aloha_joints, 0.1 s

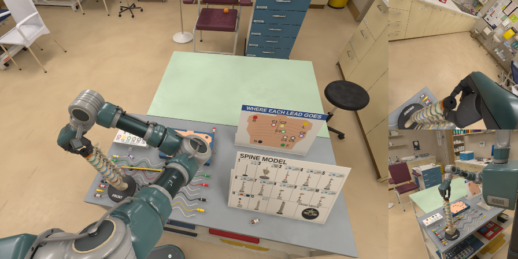R joints 54 35 -48 118 81 -83 -15, 425 11 394, 0 1 -100, 9 100 1, 16, tips 17 25 125, 15 67 126, 7 44 70, -10 41 62, -21 40 56. Torso joints 897. Base. Camera 20 -324 969, 57 -8 -82, -20 -98 -5
[0.938, 0.604, -0.830, 2.064, 1.414, -1.454, -0.266, 0.16, 0.017, 0.025, 0.125, 0.015, 0.067, 0.126, 0.007, 0.044, 0.070, -0.010, 0.041, 0.062, -0.021, 0.040, 0.056, 0.897, 0.000, 0.000, 0.000]

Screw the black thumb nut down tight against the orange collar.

[0.939, 0.603, -0.830, 2.063, 1.413, -1.456, -0.265, 0.20, 0.012, 0.023, 0.124, 0.020, 0.069, 0.125, 0.007, 0.044, 0.069, -0.010, 0.041, 0.061, -0.022, 0.040, 0.056, 0.897, 0.000, 0.000, 0.000]
